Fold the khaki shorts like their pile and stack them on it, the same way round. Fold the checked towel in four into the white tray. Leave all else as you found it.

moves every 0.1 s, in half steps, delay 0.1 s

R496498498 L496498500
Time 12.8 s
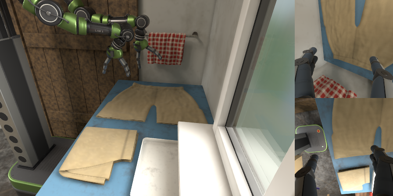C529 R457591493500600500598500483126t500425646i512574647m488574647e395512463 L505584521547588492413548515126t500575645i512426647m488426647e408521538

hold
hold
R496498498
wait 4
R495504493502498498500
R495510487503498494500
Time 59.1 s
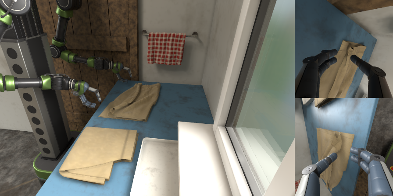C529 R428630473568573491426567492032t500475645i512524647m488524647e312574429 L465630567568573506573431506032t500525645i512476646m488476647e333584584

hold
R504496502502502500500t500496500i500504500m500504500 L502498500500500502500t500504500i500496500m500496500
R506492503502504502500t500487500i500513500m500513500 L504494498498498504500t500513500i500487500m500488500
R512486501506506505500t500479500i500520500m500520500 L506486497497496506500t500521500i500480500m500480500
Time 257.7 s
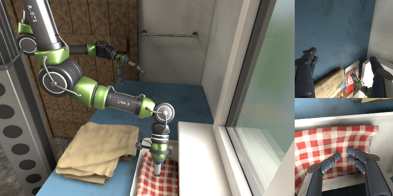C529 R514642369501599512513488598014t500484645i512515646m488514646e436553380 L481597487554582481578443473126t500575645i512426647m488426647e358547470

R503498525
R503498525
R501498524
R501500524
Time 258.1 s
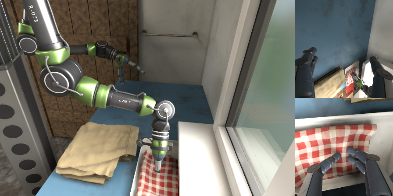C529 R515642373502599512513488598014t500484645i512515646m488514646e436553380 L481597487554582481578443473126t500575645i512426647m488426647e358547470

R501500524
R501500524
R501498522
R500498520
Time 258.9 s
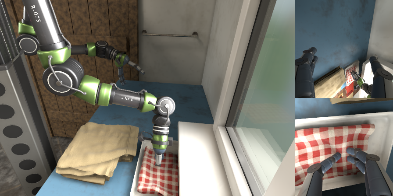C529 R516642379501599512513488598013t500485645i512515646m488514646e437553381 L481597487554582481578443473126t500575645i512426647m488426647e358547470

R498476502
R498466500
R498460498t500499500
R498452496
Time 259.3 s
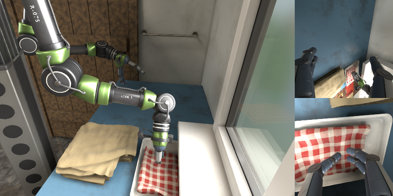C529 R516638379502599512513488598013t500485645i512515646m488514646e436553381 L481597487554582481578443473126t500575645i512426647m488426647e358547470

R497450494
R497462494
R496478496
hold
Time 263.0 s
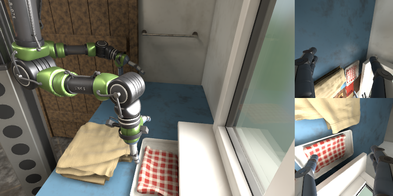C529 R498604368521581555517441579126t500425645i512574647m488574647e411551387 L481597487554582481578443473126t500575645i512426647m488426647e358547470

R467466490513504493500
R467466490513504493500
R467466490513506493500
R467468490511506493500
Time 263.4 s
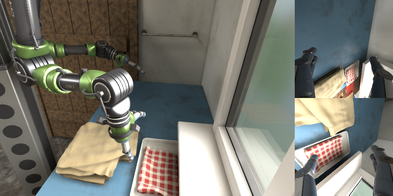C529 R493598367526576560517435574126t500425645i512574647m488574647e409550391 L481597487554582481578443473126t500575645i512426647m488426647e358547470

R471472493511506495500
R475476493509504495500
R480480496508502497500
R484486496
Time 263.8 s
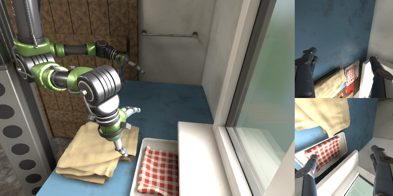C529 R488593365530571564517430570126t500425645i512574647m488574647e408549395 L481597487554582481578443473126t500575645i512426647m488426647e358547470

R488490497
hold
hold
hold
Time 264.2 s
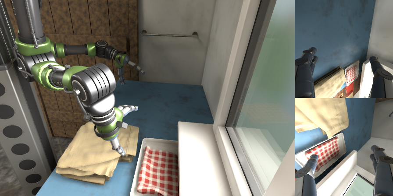C529 R487592365530570565517429568126t500425645i512574647m488574647e408549397 L481597487554582481578443473126t500575645i512426647m488426647e358547470

hold
hold
R500500500
hold
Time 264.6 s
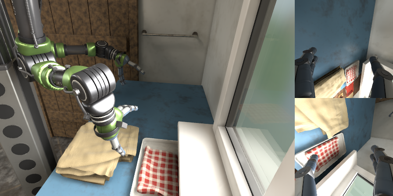C529 R487592365530570565517429568126t500425645i512574647m488574647e408549397 L481597487554582481578443473126t500575645i512426647m488426647e358547470

hold
hold
hold
hold
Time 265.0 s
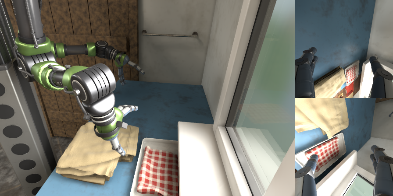C529 R487592365530570565517429568126t500425645i512574647m488574647e408549397 L481597487554582481578443473126t500575645i512426647m488426647e358547470

done
